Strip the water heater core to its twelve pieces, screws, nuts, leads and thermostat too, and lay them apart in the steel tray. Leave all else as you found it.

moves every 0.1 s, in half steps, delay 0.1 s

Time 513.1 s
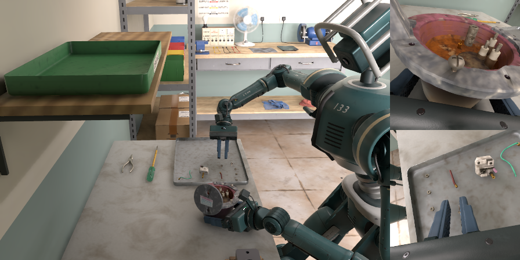C523 R527663562492574433401502514016e596598627 L516671485426529561564501577097e617665407

R501424440529532483500e473476492 Le500500502
R502432427531536482500
R502440419532538482500
R504454410531536482500
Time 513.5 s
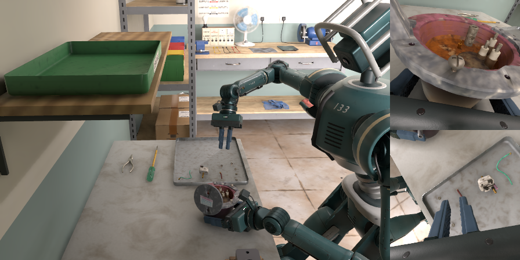C523 R527647547488588454408508538016e590593625 L516671485426529561564501577097e617665407

R504464400529534484500e379452427
R504476394527532485500e375446404
R504482394525532485500e385450387
R507486395525530485500e399456375
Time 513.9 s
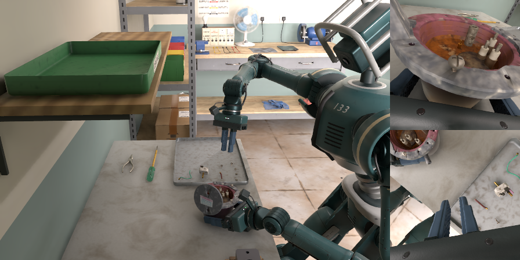C523 R528639522491598480423506564016e559580603 L516671485426529561564501577097e617665407

R506490400523528486500e417462368
R504498408521526486500e438472375
R505506420518522489500e456484391
R504512435511512493500e473494416
